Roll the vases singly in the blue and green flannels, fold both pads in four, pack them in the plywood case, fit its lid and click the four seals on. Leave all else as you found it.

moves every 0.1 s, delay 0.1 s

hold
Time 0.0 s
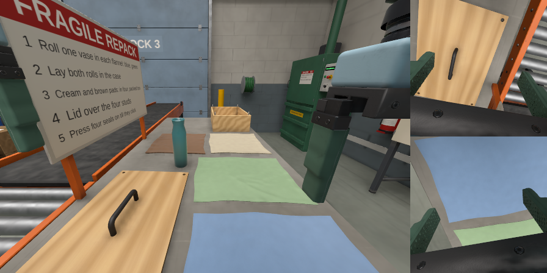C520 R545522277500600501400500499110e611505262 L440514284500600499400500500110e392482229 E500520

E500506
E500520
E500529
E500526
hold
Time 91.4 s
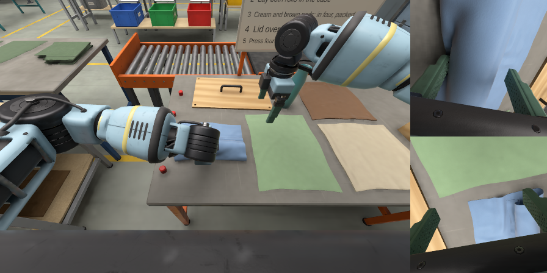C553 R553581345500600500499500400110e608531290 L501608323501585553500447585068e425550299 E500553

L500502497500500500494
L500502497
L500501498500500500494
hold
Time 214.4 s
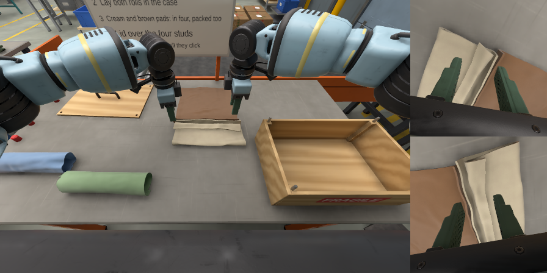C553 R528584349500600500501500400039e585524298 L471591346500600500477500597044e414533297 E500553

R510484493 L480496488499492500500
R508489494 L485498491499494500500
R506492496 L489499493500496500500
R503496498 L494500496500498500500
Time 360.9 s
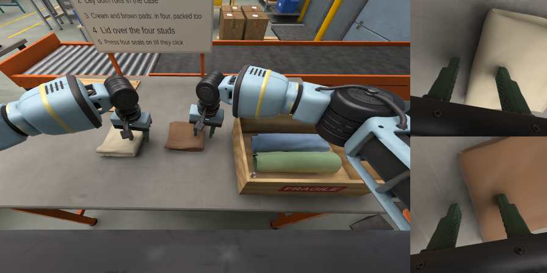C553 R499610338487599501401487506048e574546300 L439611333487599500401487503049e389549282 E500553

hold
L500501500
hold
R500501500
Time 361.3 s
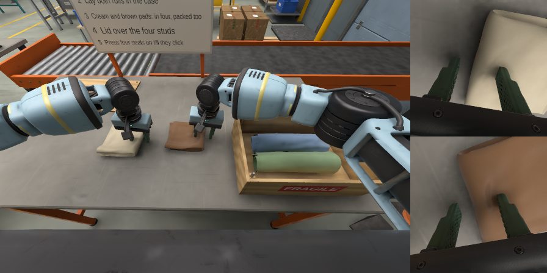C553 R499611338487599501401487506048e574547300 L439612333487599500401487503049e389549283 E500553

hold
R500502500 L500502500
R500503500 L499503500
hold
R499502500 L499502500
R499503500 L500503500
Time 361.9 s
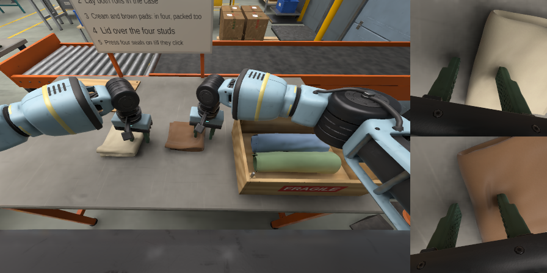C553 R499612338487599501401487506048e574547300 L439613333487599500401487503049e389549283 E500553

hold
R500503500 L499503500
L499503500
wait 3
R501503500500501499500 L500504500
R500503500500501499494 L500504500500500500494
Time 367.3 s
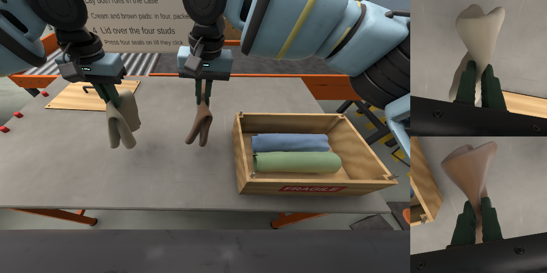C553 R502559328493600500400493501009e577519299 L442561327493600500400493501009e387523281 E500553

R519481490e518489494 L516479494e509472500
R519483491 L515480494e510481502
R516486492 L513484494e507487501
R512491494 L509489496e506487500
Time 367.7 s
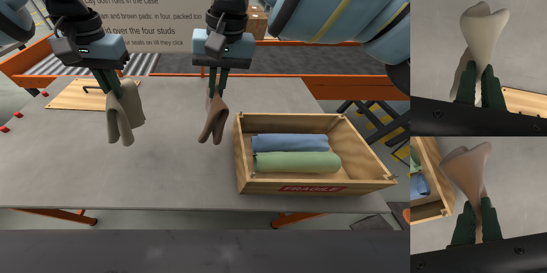C553 R509551324493600500400493501009e583516297 L448553325493600500400493501009e390514281 E500553

R508493496 L507492498e505488499
R505497498 L503497499e502494499
hold
hold
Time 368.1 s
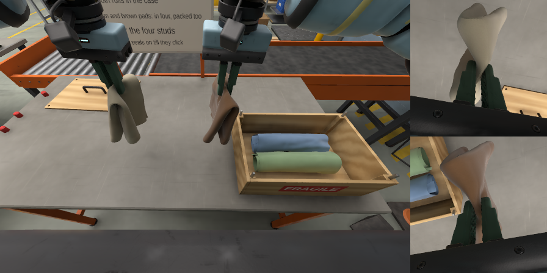C553 R513548322493600500400493501009e587514296 L451549323493600500400493501009e392509281 E500553

hold
hold
hold
hold
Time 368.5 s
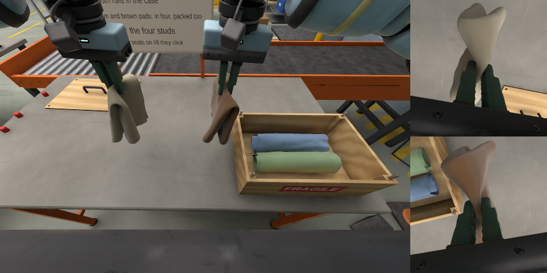C553 R513548322493600500400493501009e587514296 L451549323493600500400493501009e392510281 E500553

hold
hold
hold
hold
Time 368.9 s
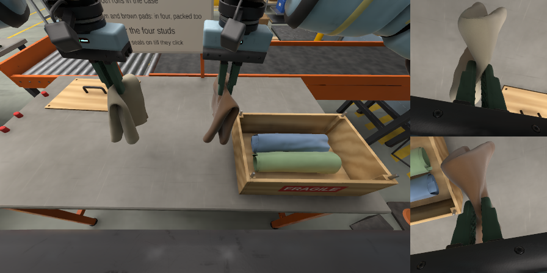C553 R513548322493600500400493501009e587514296 L451549323493600500400493501009e392510281 E500553

hold
hold
hold
hold
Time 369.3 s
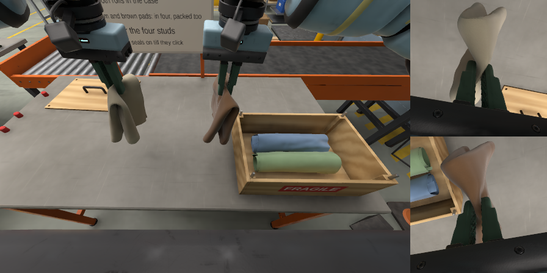C553 R513548322493600500400493501009e587514296 L451549323493600500400493501009e392510281 E500553

hold
hold
hold
hold
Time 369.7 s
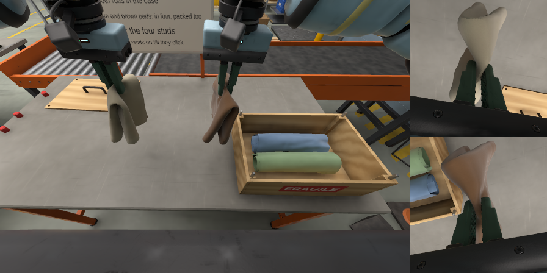C553 R513548322493600500400493501009e587514296 L451549323493600500400493501009e392510281 E500553

hold
hold
hold
hold
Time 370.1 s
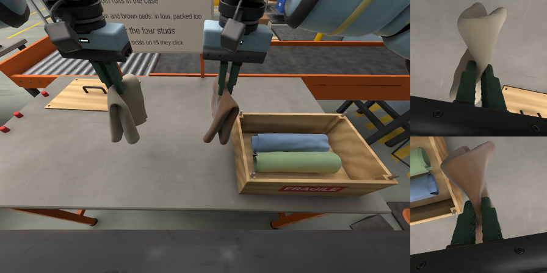C553 R513548322493600500400493501009e587514296 L451549323493600500400493501009e392510281 E500553

hold
B500499500
B500496500
B499492500
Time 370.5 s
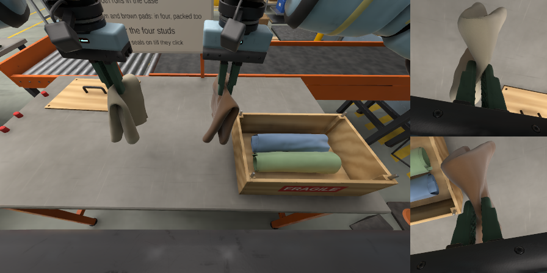C553 R513548322493600500400493501009e587514296 L451549323493600500400493501009e392510281 E500553

B499488500
B498483500
B498479500
B498476500
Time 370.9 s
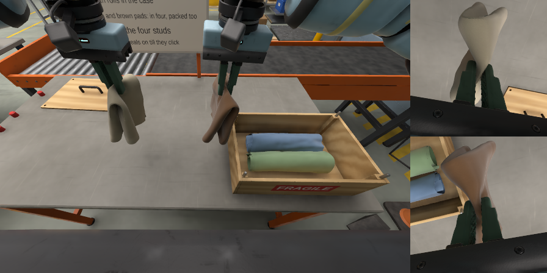C553 R513548322493600500400493501009e586514296 L451549323493600500400493501009e391510281 E500553

B498473500
R500500500 B497470500
B497467500
B497465501
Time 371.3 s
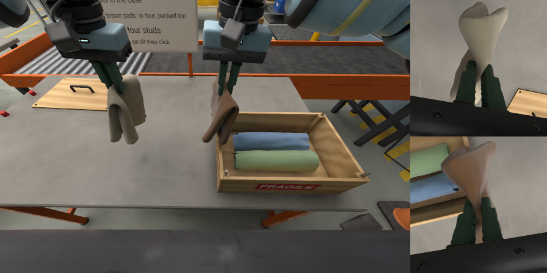C553 R513548322493600500400493501009e585514296 L451549323493600500400493501009e390510281 E500553

B497465501
B496463500
B496463500
B497463500
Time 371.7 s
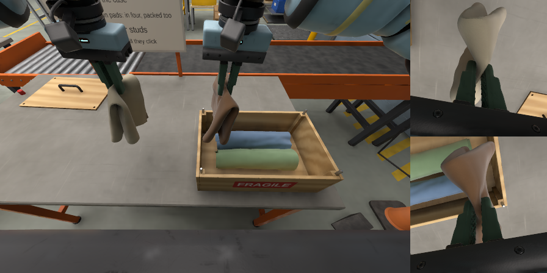C553 R513548322493600500400493501009e587514296 L451549323493600500400493501009e392510281 E500553

B497464500
B497465500
B497467500
B497469500
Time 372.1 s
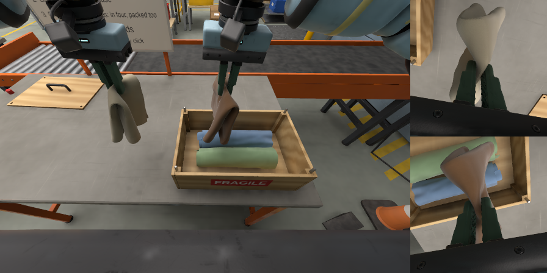C553 R513548322493600500400493501009e585514296 L451549323493600500400493501009e390510281 E500553

B497471500
B498474501
B498478501
B498481500
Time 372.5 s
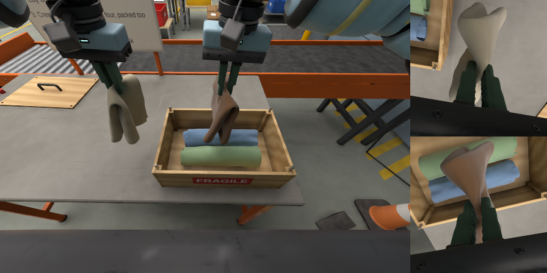C553 R513548322493600500400493501009e585514296 L451549323493600500400493501009e391510281 E500553

B499485500
B499490500
B499494500
hold
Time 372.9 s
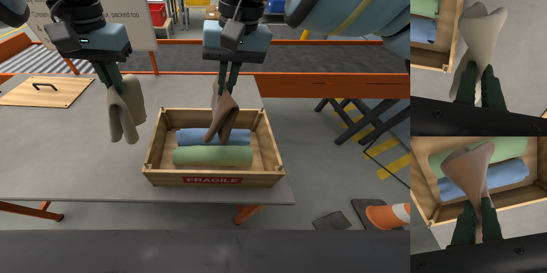C553 R513548322493600500400493501009e586514296 L450549323493600500400493501009e391510281 E500553

hold
L500500500
hold
hold
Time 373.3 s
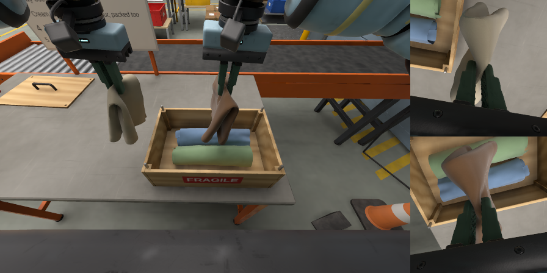C553 R513548322493600500400493501009e587514296 L451549323493600500400493501009e392510281 E500553

hold
hold
hold
R496505500500500501500
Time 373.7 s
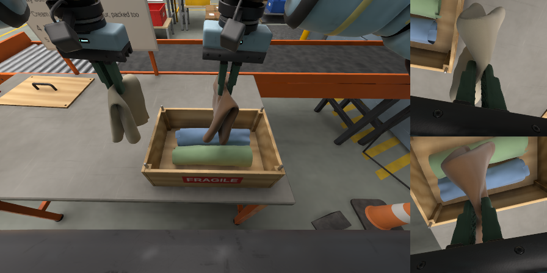C553 R513548322493600500400493501009e587514296 L451549323493600500400493501009e392510281 E500553

R492510499500500503500
R490516499500500504500
R490519500500500505500
R492520499500500506500
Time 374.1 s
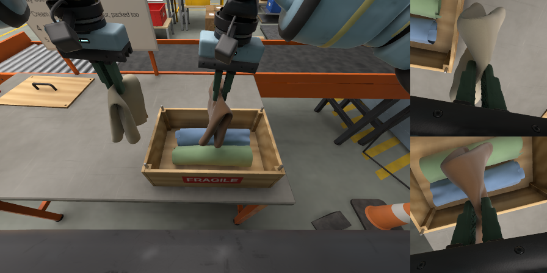C553 R509555322488599500401488501009e587519297 L451549323493600500400493501009e392510281 E500553

R495518499500500506500
R498517499500500506500
R501516500500500506500
R506514500501500506500
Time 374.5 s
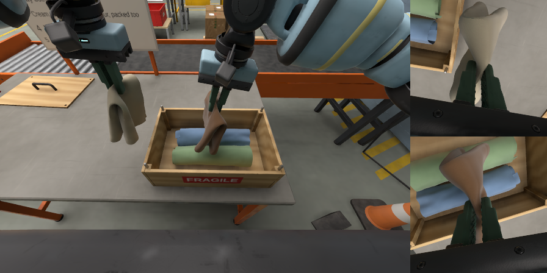C553 R508562322480598500402480501009e590524297 L451549323493600500400493501009e392510281 E500553

R512513500500500506500
R516513499500500506500
R518512499500500506500
R517511499500500505500e522508490
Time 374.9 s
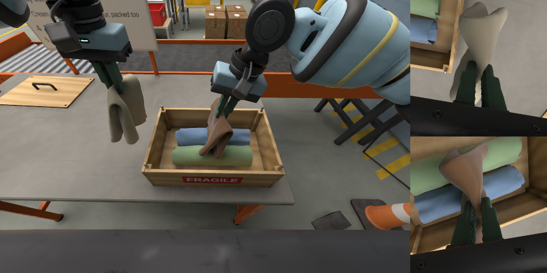C553 R513568322471596501404471501009e599531295 L451549323493600500400493501009e392510281 E500553

R517510499
R517509500500500502500
R518510500
R518511499500500501500
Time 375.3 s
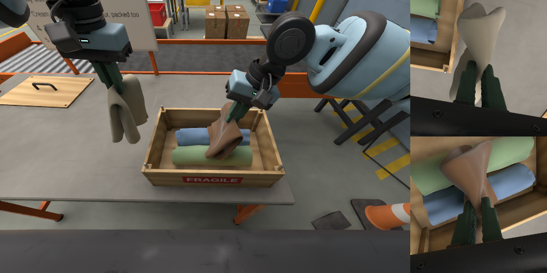C553 R521572322467594501406467501009e608534290 L451549323493600500400493501009e392510281 E500553

R517510499500500501500
R516511500
R516512500
R516513499
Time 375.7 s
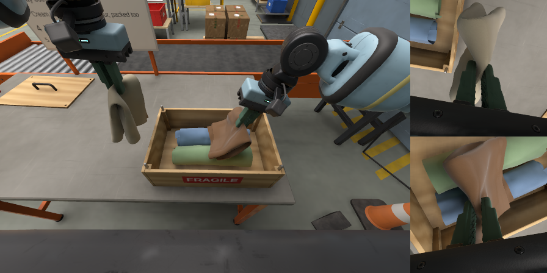C553 R529577322466594501406466501009e614538286 L451549323493600500400493501009e392510281 E500553

R515514499
R515515500
R514515500
R513516499
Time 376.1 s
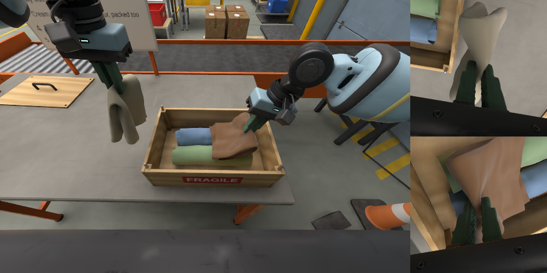C553 R535583322466594501406466501009e619541282 L451549323493600500400493501009e392510281 E500553

R511516499500500499500
R509515499500500498500
R507512500500500498500e502500498
R506510500
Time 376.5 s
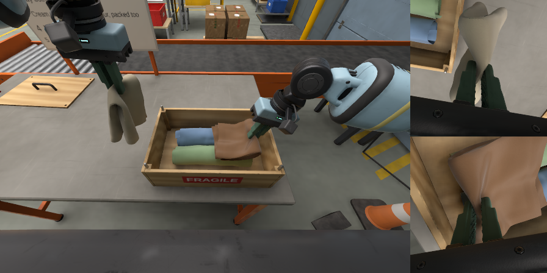C553 R540590321468595501405468501009e622544279 L451549323493600500400493501009e392510281 E500553

R504507500
R502504500
hold
hold
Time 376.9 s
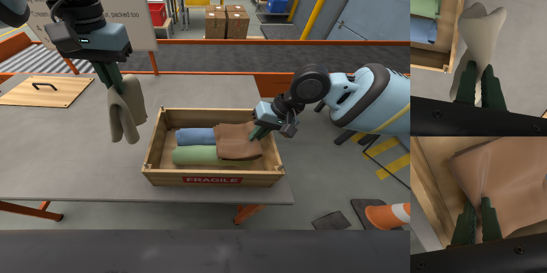C553 R541593322469595501405469501009e623544278 L451549323493600500400493501009e392510281 E500553

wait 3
R499499500500500500509 L505500500
R499498500500500500521 L511500499
R499495500 L517500499
R499492500500500500507 L521500499
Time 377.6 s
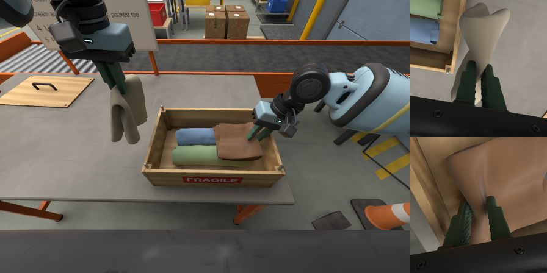C553 R541592322469595501405469501029e623544278 L453549323493600500400493501009e394509282 E500553

R500487500 L523501498
R502483500500499500500 L522501498
R504484500500496499500 L521501499
R505487500500493498500 L521502500
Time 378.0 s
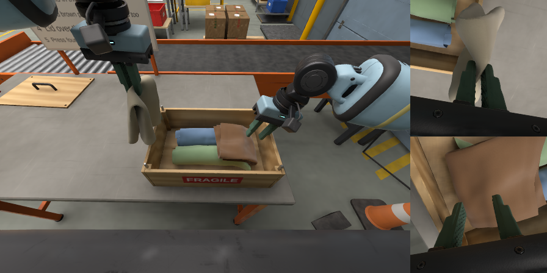C553 R541587321469595501405469501036e623542279 L462549322493600500400493501009e400509286 E500553

R506485500500489496500 L520503500e515496506
R508481499500486496497 L519505499
R510481499501484496500 L519509499501501500500
R511483499501484495500 L517515500501500501500
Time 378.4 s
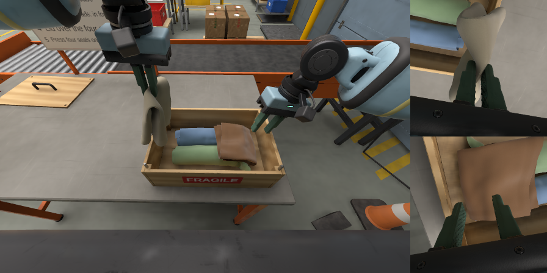C553 R545579321474597496405474483033e622537280 L472551322493600500400493501009e408508290 E500553

R511488499501484495500 L511518500500500502500
R510491500502484497497e501491499 L504519500500500503500
R510493500502484498500 L500520500500500505500
R511493499502484498500 L500520500500500506500
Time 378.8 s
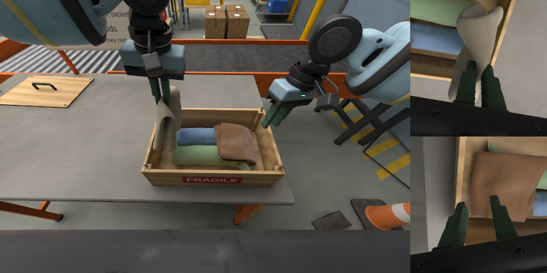C553 R549574321481598493410480462030e621534280 L476558322489599500401489501009e411510292 E500553

R512494499502484498500 L504519500500500508500
R512494500502483498496 L509516500500500509500
R512494500502483498500 L513515500501500508500
R512494499502484499500 L516513499501500507500
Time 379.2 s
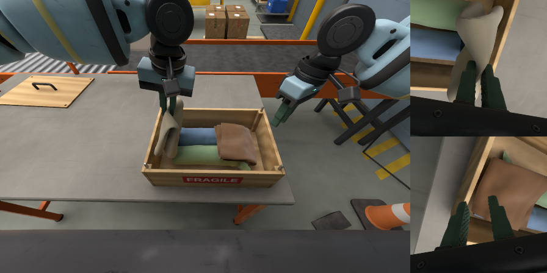C553 R554571321487599492424485437026e623533279 L479567322477597500403477501009e421513295 E500553

R512495499503484499500 L516512499500500506500e526499505
R512495499503484498496 L517511499500500505500e526502505
R512496499502484498500 L518510500500500504500e523504504
R513496499502484498500 L518511500500500503500
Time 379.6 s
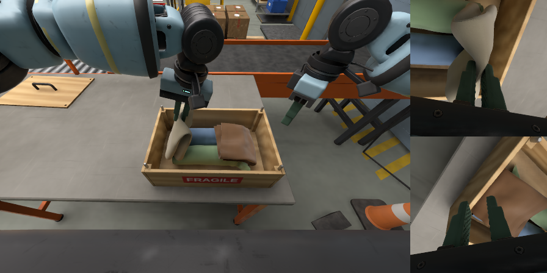C553 R560568320491599493441489420022e625532277 L486573322469595500405469501009e432514298 E500553

R513497499503484498500 L518511500500500503500
R513497499502484498496 L517512499
R513497499502484498500 L517513499
R514498499502484499500 L516514500
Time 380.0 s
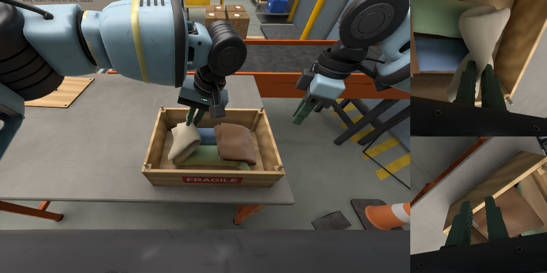C553 R565567320495600495460493409018e626532276 L493577322466594500406466501009e439516299 E500553

R514498499502484499500 L515515500
R514499499502484498497 L514515500
R512499499502486498500e507498492 L513516500500500499500
R509499499502489499500e506498493 L512517500500500498500
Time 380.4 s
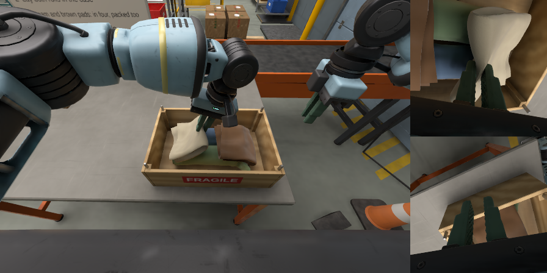C553 R572566319499600498487498401015e630532272 L500584322466594500406466501009e447522300 E500553

R507500500502491499500e504498494 L509516499e506507501
R506500500501494499500 L507513500501500499500e506505500
R503499500500497500500 L505511500e504504500
L503509499500500499500
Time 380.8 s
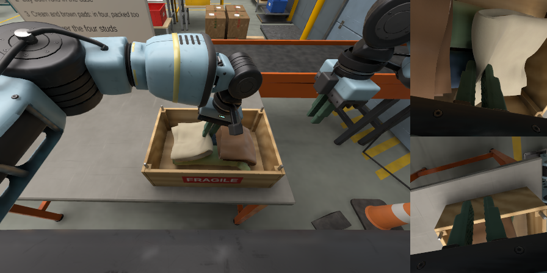C553 R575566319500600500498500400015e631531270 L504590322468595501405468501009e449524300 E500553

R500500500
L500501500
hold
hold
hold
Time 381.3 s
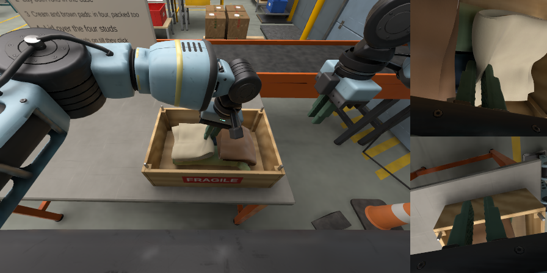C553 R575566319500600500499500400015e631531270 L505593322469595501405469501009e449525300 E500553

L499499500500500500510
L499497500500500500521
L499495500
L499492500500500500506
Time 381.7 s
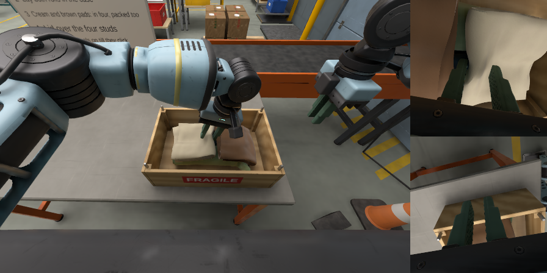C553 R575566319500600500499500400015e631531270 L504592322469595501405469501030e449525300 E500553

L501487500
L502483500499501500500
L501483501499503498500
L500484502500506496500
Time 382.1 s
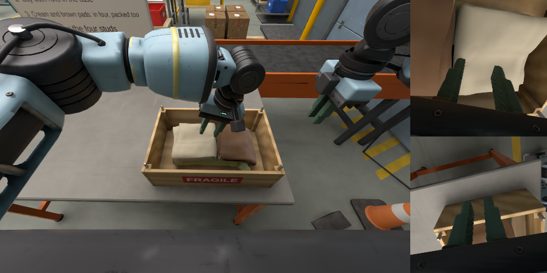C553 R575566319500600500499500400015e631531270 L505586322469595500405469503036e449523300 E500553

L499481503500510495500
L499478505499514494503
L498480507499515493500
L496486508499515494500
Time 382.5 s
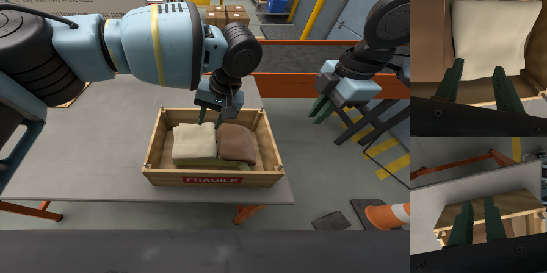C553 R575566319500600500499500400015e631531270 L505577324478598504404478519039e444519299 E500553

L492492511500516496500e485495499
L489496514502516498500
L486497518503516499500
L483497521502516499500
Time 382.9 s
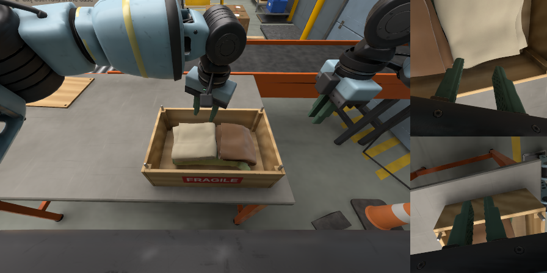C553 R575566319500600500499500400015e631531270 L501574329485598510411483541039e437517299 E500553

L479498524502516499500
L477498527503516499500
L475498528503516499500
L474499529502517500503
